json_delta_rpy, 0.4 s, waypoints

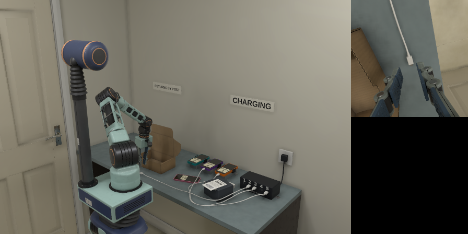R 442 371 85, -1 15 -99, -100 0 1, 29. Base. Camera -755 -1059 938, 69 66 -29, 69 -73 -1

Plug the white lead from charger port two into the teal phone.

{"arm": {"position": {"x": -1.9, "y": 1.0, "z": -64.6}, "rotation": {"roll": -10.7, "pitch": 0.2, "yaw": -2.1}, "grip": 0.18}}
